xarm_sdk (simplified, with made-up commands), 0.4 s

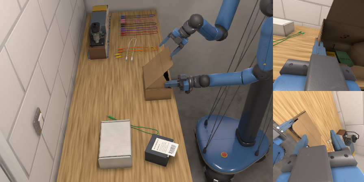R 520 41 1166, 67 -2 -74, 70 -32 64, 74. L 525 115 975, 100 0 -2, 0 -100 -1, 2. Base. Camera 707 1367 2056, 0 -75 -67, -100 5 -5
right.set_servo_cartesian([519.9, 40.8, 1166.3, 139.1, -12.0, 75.2])
right.set_gripper_position(672)
left.set_servo_cartesian([525.3, 114.7, 975.2, -161.9, -89.0, -18.2])
left.set_gripper_position(19)
base.move(0.0, 0.0, 0.0)

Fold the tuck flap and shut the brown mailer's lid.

right.set_servo_cartesian([526.9, 42.9, 1115.3, 152.8, -0.1, 89.0])
left.set_servo_cartesian([525.3, 114.2, 975.1, -164.7, -89.2, -15.4])
left.set_gripper_position(37)
base.move(0.1, 0.0, 0.0)
